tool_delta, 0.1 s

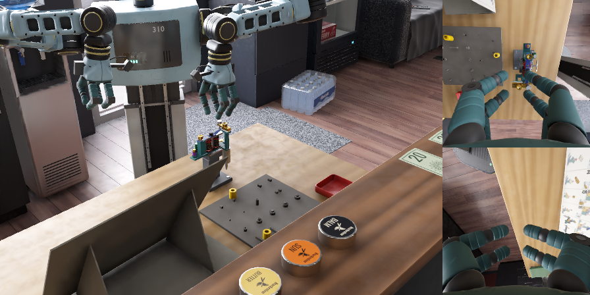R -330 526 1139, -17 98 -11, 50 -1 -86, 18, tips 19 -17 109, 19 17 109, -19 17 109, -19 -17 109. L -26 583 1237, -6 100 -7, -68 1 73, 24, tips 19 20 131, 19 -20 131, -19 -20 131, -19 20 131. Base. Camera 1639, -1 49 87, 100 3 0

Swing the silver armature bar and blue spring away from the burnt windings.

R466497499503499513500t500500500i500500500m500500500r500500500 L515532534498501502501t500500500i500500500m500500500r500500500
